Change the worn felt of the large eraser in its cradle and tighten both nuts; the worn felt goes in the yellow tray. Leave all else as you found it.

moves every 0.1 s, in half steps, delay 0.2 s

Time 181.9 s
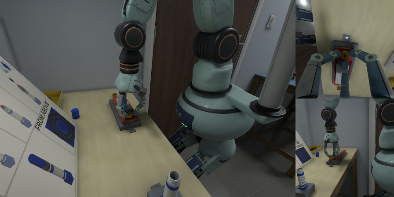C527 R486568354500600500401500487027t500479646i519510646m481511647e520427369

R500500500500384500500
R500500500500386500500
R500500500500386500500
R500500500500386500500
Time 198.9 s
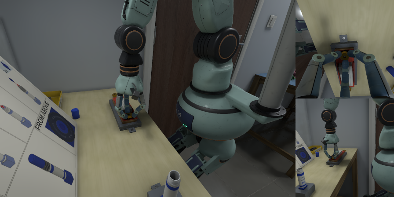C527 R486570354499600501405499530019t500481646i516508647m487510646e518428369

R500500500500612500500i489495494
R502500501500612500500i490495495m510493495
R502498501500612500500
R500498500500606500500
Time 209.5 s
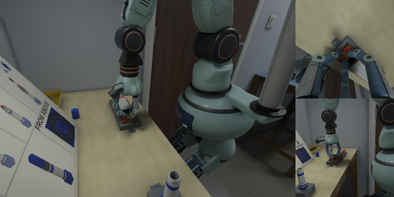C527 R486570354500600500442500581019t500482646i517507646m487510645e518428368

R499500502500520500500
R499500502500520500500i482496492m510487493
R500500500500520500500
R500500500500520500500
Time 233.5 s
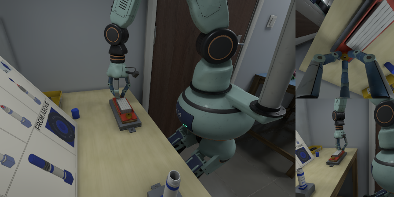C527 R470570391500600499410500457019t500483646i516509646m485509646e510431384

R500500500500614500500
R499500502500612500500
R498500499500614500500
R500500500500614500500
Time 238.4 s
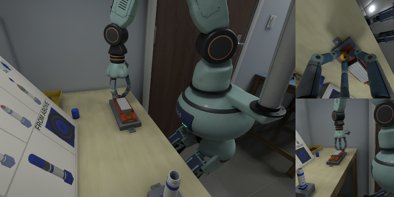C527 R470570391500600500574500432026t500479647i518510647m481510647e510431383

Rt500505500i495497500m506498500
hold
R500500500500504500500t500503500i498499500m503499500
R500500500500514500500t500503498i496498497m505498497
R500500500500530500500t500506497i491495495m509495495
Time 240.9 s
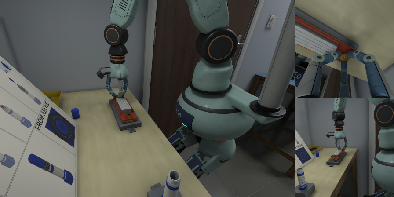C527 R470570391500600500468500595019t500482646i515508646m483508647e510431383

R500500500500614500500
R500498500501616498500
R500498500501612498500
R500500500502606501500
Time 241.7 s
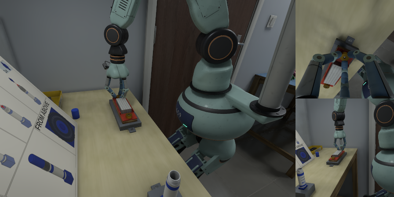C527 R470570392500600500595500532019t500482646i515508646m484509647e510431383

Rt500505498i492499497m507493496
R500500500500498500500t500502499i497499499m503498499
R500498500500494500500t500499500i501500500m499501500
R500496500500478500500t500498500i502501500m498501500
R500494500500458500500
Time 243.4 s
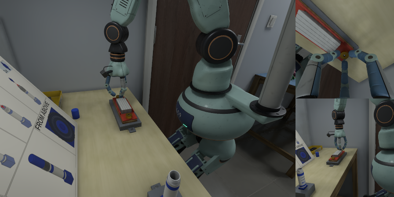C527 R470568391500600500440500580026t500478647i518510646m481511647e512430383

R500500500500388500500
R500500500500386500500
R500500500500390500500
R500500500500388500500
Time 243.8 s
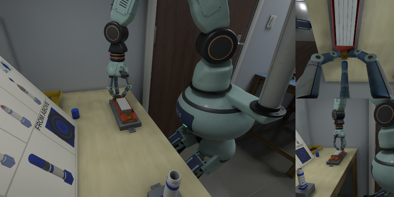C527 R470568391500600500400500498027t500478647i518510646m481511647e512430383

R500500500500390500500
R500500500500390500500
R500500500500388500500
R500500500500388500500
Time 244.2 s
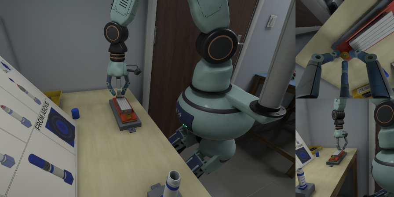C527 R470568391500600500434500425027t500478647i518510646m481511647e512430383

R500500500499388502500
R500502500499388502500
R500508500500390500500
R500512500500398500500
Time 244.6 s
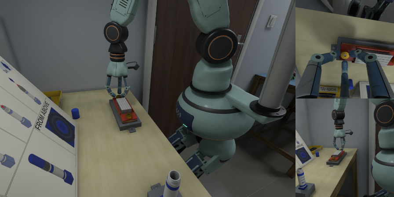C527 R470568391500600500514500401027t500478647i518510646m481511647e512430383

R500508500500436500500
R500504500500476500500
hold
R500500500
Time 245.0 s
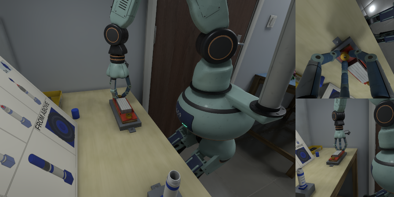C527 R470570391500600500573500432027t500478647i518510646m481511647e510431383

R500500500500502500500t500506500i496498501m505498500
R500500500500504500500
R500500500500506500500t500505500i496498500m505497500
R500500500500514500500t500503498i496498498m504498498
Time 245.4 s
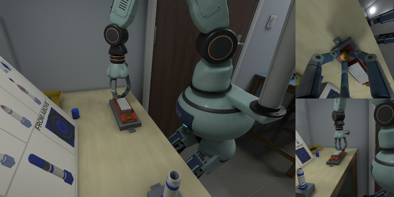C527 R470570391500600500575500433025t500480647i518510646m482510647e510431383

R500500500500528500500t500506496i492496495m508495495
R500500500500562500500t500509495i488494493m511493493
R500500500500596500500
R500500500501610498500
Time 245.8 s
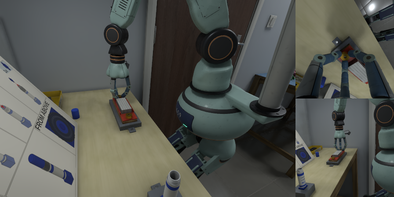C527 R470570391500600500566500425021t500482647i517509647m484510647e510431383

R500500500501612498500
R500498500500614500500i489495495
R500498500500614500500
R500500500500616500500
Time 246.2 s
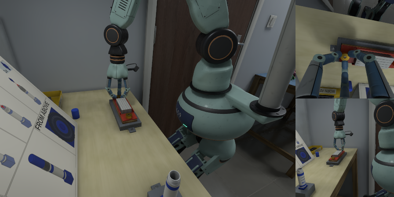C527 R470570391500600500495500400019t500483646i516508646m485509646e510431383

R500500500501616498500i487500495m509491495
R500502500503616499500
R498502499502614501500
R500500500502614501500
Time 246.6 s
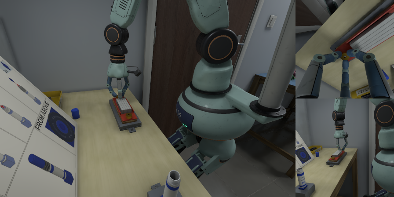C527 R470570391500600499429500430019t500483646i517504646m486511646e510431384

R499500502500614500500
R500500500500614500500
R500500500500614500500
R499500502500614500500
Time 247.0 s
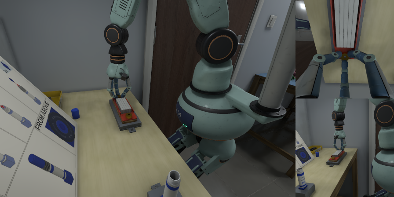C527 R470570391500600500402500518019t500483646i516508646m484509647e510431383

R499500502501614498500
R499500502501614498500
R502500501500616500500
R502500501500614500500
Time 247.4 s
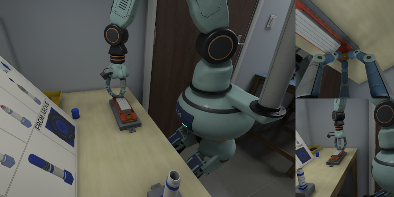C527 R470570391500600500440500580019t500483646i516508646m484509647e510431383

R501500503500614500500
R499500502501614498500
R500500500501612498500i488500496m510491494
R500500500500612500500i487503496m510489494
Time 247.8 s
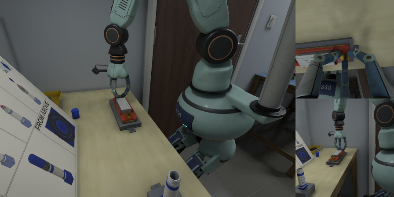C527 R470570391500600500532500595020t500483646i516507646m484510647e510431383

R502502501500606500500
R502502501501568498500t500507497i487503496m508487494
Rt500503499i494503499m503490497
R499506497500504500500i498497499m503495498
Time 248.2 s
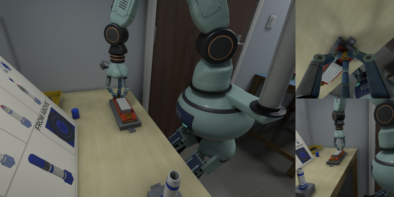C527 R470569392500600500591500541017t500484646i515507645m486511646e511431383

R498508499t500501500i498496499m504497498
Rt500502499i496495498m505496497
Rm506496497
R498508499500498500500t500499500i499497499m503498498
R498506499500492500500t500495501i504500501m498501500
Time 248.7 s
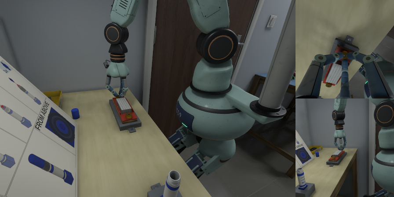C527 R470569392500600500595500530011t500487644i511509644m488508645e511430383

R498504499500476500500t500492502i507502502m494503501
R498500499500456500500t500491503i508502503m493504502
R499496497500426500500t500491503i508502502m493503502
R501494498500400500500t500497501i503501501m496502502
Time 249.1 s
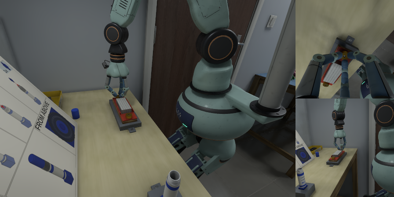C527 R470569392500600500591500541019t500482645i515509645m485509645e511430383

R500504500500388500500m499500500
R500514500499396502500t500501500m501500500
R500512500499436502500
R500506500500476500500t500501500
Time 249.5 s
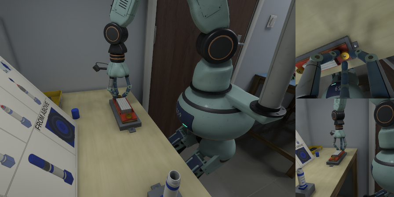C527 R470569391500600500540500592029t500477647i519511647m480511647e511430383

hold
hold
Rt500505500i495497500m504497500
hold
Rt500505500i495497500m504497500
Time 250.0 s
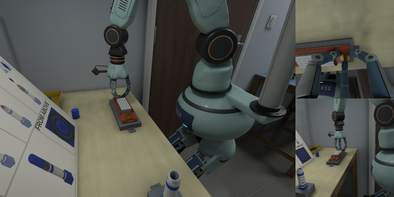C527 R470570391500600500521500598028t500479647i519511647m481511647e510431383

Rt500503499i496498498m504498498
Rt500508496i490495494m510494494
Rt500512493i484491490m516491490
R500500500500502500500t500513493
R500498500500508500500t500512494
R500498500500514500500
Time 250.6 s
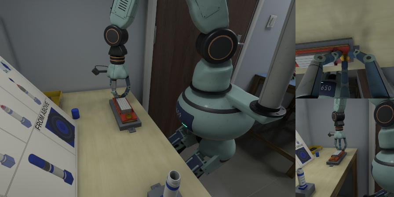C527 R470570391500600500522500598019t500483646i515509646m484509646e510431383

R499498502500518500500
R499500502500520500500
R500500500500520500500
R500498500500520500500
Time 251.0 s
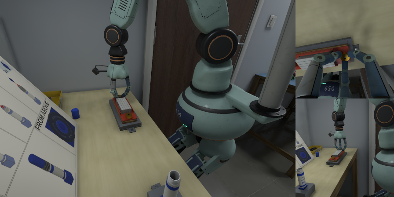C527 R470570391500600500530500595019t500483646i516508646m485509646e510431383

R499498502500520500500i483494491m513489492
R499498502500520500500
R499500502500520500500i482496491m512487492
R499500502500520500500
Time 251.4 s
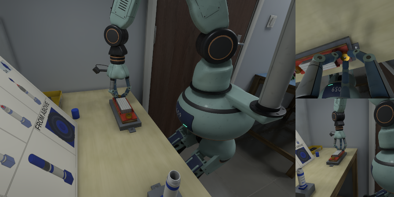C527 R470570391500600500543500590019t500483646i517506646m486511646e510431383

R499498502500520500500
R499498502500522500500i482497491m511486492
R500500500500522500500
R500500500500520500500i482499492m511484492
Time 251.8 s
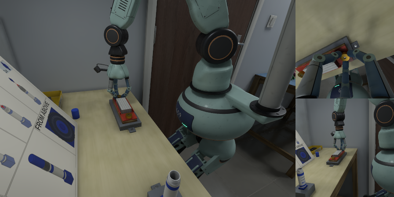C527 R470570391500600500555500583019t500483646i516506646m486511646e510431383

R500498500500520500500
R500498500500520500500i482500493m510482491
R501500498500520500500
R501500498500520500500i482502493m510481491
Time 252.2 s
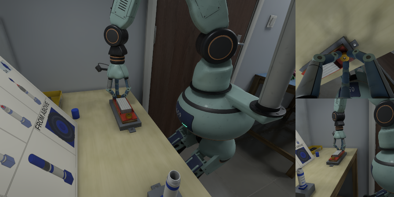C527 R470570392500600500567500574019t500483646i516505645m486512646e510431384

R500500500500520500500
R500498500500522500500
R500498500500520500500
R500500500500518500500i481504492m511481490
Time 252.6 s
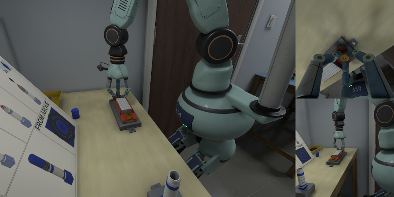C527 R470570391500600500577500564019t500483646i515505646m485512646e510431384

R502500501m513485490
hold
R500500500502502501500i484498493m513486491
Ri486495493
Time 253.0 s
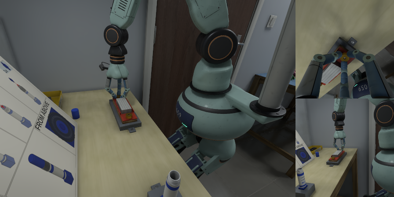C527 R470570391500600499585500553019t500483646i513510646m483508646e510431384

hold
R500500500500502500500t500509496i489496495m511490494
R500498500t500503498i496499498m504496498
Rt500499500i501501500m499500500
R500496500t500497500i502502500m497501500
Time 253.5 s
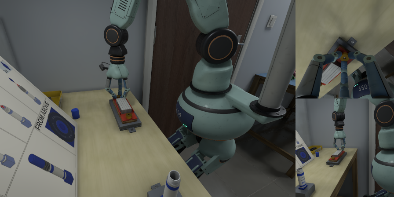C527 R470570391500600500585500553020t500482646i513511646m483508647e510431383

R500494500t500496500i503503500m496502500
R500482500
R500470500i503501500m499501500
R500464500t500498500i503499500m500501500
R500466500i503499500m500501500
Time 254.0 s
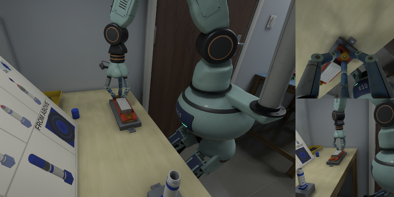C527 R470568391500600500585500552028t500478646i516514646m479510647e512430383

R500480500m500501500
Ri502499501m500501500
R500500500
hold
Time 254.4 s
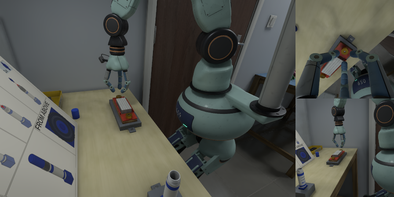C527 R470562391500600500585500552031t500476646i519513646m479511647e517427383

R502498501t500494500i505503500m495504500
R507488499t500482500i516509500m485509500
R514474498t500471500i525514500m475515500
R526450496t500473500i524514500m476514500
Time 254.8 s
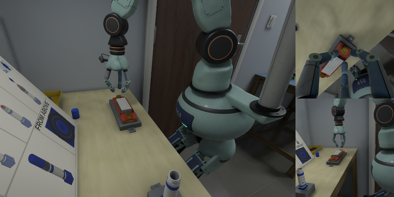C527 R470561392500600500585500552038t500473646i523514647m477513647e517427383

R537428497
R541420496
R539422496
R530442496
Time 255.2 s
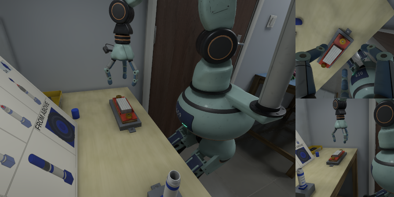C527 R476549391499600500585501552096t500443647i548528647m452528647e529421382

R521464498
R509482500
hold
hold
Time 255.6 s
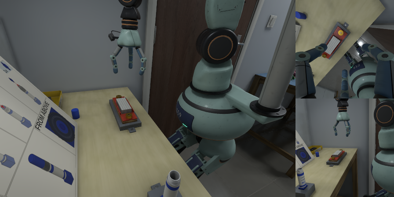C527 R482538390499600500585500552099t500442647i550529647m450529647e545417380

hold
hold
hold
hold
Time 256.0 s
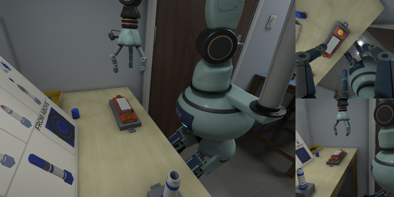C527 R482538390500600500585500552099t500442647i550529647m450529647e546417380

hold
hold
hold
hold
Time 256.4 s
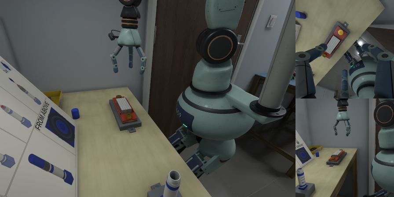C527 R482538390500600500585500552099t500442647i550529647m450529647e546417380

hold
hold
hold
hold
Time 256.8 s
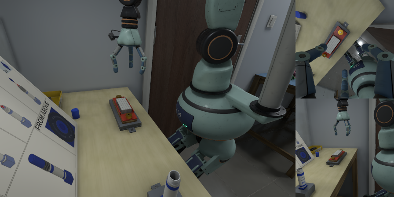C527 R482538390500600500585500552099t500442647i550529647m450529647e546417380

done
